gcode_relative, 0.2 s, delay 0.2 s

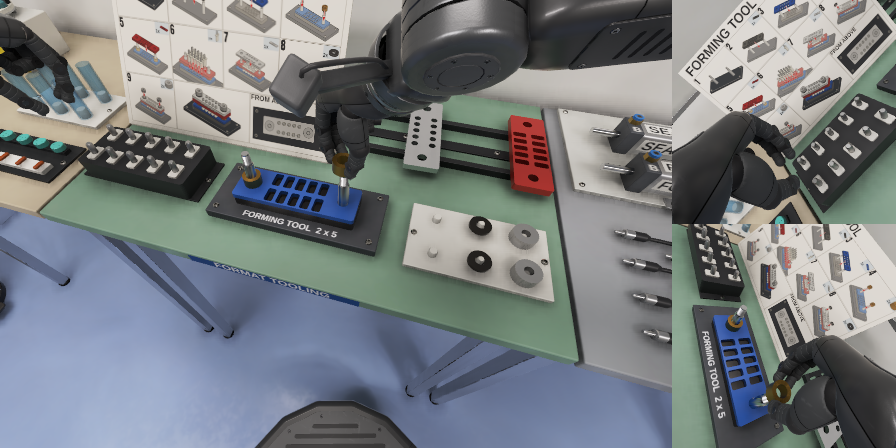R 451 -10 122, 0 0 -100, 88 47 0, 19, tips 15 30 124, 23 64 125, 6 64 126, -10 42 56, -22 42 51. L 555 399 142, 6 -4 -100, -85 52 -7, 18, tips 15 -31 124, 24 -64 126, 6 -63 125, -10 -40 66, -21 -39 60. Camera 161 2 394, 58 0 -82, 0 -100 0

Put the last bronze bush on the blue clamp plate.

T1 G91 G1 X0.0 Y-0.3 Z-19.3 A0.0 B0.0 C0.0 S4.4
T2 G91 G1 X0.0 Y0.0 Z0.0 A0.0 B0.0 C0.0 S18.1
